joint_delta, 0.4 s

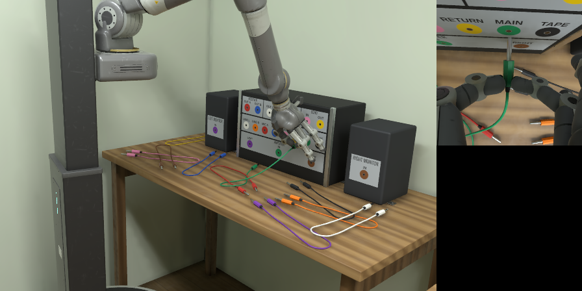R joints 52 62 29 106 31 -4 7, 636 -205 146, 48 11 -87, 21 -98 -1, 7, tips 0 -18 158, 30 94 176, 0 13 161, -30 93 176. Torso joints 986. Camera -420 -1528 599, 47 84 -27, 88 -48 3

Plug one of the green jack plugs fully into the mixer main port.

R385463390472527577519493t500517488i500500500m500473481r500501500
